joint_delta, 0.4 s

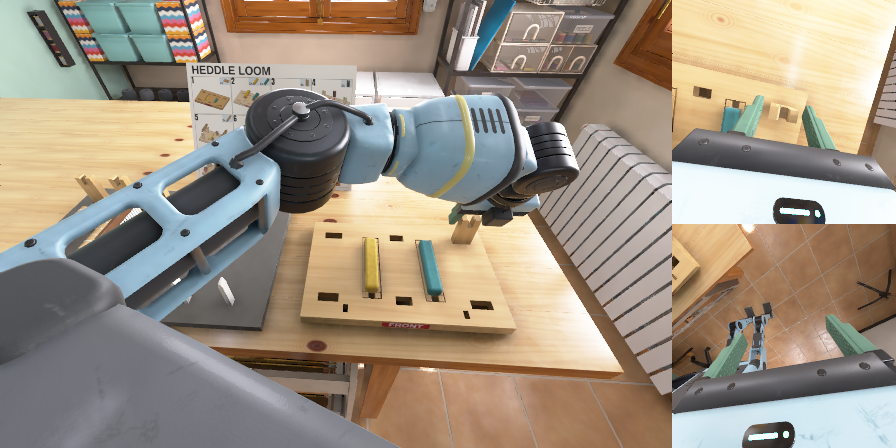R joints 15 114 25 122 -58 95 -141, 326 -378 270, 0 0 -100, 0 -100 0, 110. L joints 114 -9 -106 54 80 -78 86, 619 -46 88, 40 15 -91, 35 -94 0, 54. Torso joints 472. Base. Head 24 45. Camera 144 33 474, 65 29 -71, 40 -91 0

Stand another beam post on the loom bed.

R502503503499503501501500 L586617536637554447493500 T499 B500500500
